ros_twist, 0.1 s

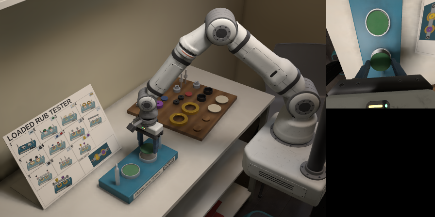R 508 302 99, 0 0 -100, 100 0 0, 60. Base. Camera -287 1306 1203, 47 -66 -58, -81 -59 1

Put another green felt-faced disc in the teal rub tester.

twist: {linear: {x: 0.002, y: -0.004, z: -0.011}, angular: {x: 0.00, y: 0.00, z: 0.00}}
gripper: {position: 0.052}
cmd_vel: {linear: {x: 0.000, y: 0.000}, angular: {z: 0.00}}
